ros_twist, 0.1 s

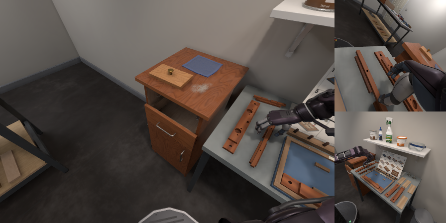R 350 -455 63, -1 0 -100, 44 90 0, 50, tips 13 8 105, 20 70 105, 6 71 105, -9 33 55, -18 33 49. Base. Camera 128 -17 515, 66 -11 -74, -17 -98 0

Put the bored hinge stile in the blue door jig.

twist: {linear: {x: 0.219, y: 0.058, z: -0.004}, angular: {x: 0.01, y: 0.01, z: -0.86}}
gripper: {position: 0.050}
thumb: {thumb_x: 0.000, thumb_y: 0.000, thumb_z: 0.000}
index: {index_x: 0.000, index_y: 0.000, index_z: 0.000}
middle: {middle_x: 0.000, middle_y: 0.000, middle_z: 0.000}
ring: {ring_x: 0.000, ring_y: 0.000, ring_z: 0.000}
little: {little_x: 0.006, little_y: 0.000, little_z: 0.013}
cmd_vel: {linear: {x: 0.000, y: 0.000}, angular: {z: 0.00}}
